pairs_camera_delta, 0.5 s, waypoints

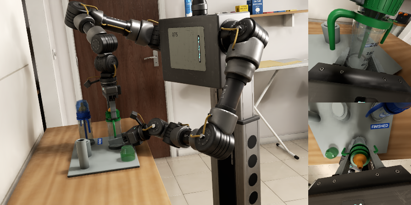R -173 45 1429, 9 97 23, -29 -20 94, 56. L -163 155 1456, -88 25 41, 35 -25 90, 57. Camera 517, -9 -97 -23

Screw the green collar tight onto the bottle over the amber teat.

R: position x=+0 y=+1 z=+1 rotation rx=+0.5 ry=+3.8 rz=+0.6 grip=-6 | L: position x=+0 y=+1 z=-1 rotation rx=+0.2 ry=-0.1 rz=+0.4 grip=-5
